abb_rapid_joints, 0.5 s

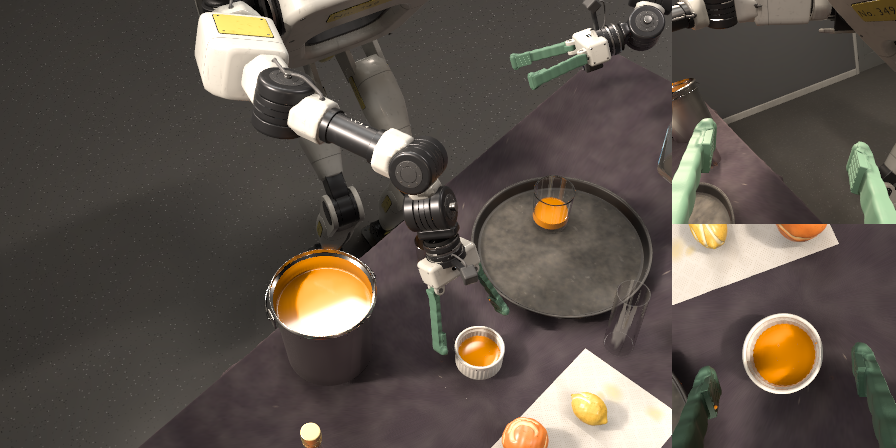R joints 141 9 -111 50 -60 8 -53, 873 -156 82, 47 9 -88, 17 -99 -1, 124. L joints 84 67 -34 118 -48 54 -142, 455 200 204, -20 -96 -19, -86 26 -43, 124. Torso joints 308. Camera 1684 -681 1585, -59 21 -78, 42 91 -7
T_ROB_R: MoveAbsJ [140.9,8.9,-111.5,50.4,-60.4,8.0,-53.0], vmax, fine, tool0;
T_ROB_R: g_MoveTo 124.0;
T_ROB_L: MoveAbsJ [83.5,67.5,-34.3,117.7,-48.3,53.8,-142.1], vmax, fine, tool0;
T_ROB_L: g_MoveTo 124.0;
Set_torso [308.5];

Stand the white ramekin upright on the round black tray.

T_ROB_R: MoveAbsJ [135.6,3.8,-114.3,39.2,-56.6,10.7,-56.6], vmax, fine, tool0;
